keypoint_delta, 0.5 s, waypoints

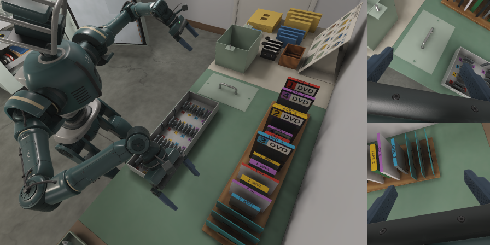R -41 630 233, 53 77 -36, -55 0 -83, 110. L 2 599 951, 68 71 -18, -26 0 -97, 110. Base. Camera 892, -6 79 61, 100 7 0

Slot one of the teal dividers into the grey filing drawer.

R499499501500500500500500499 L499500501501500499501500500 B504497512
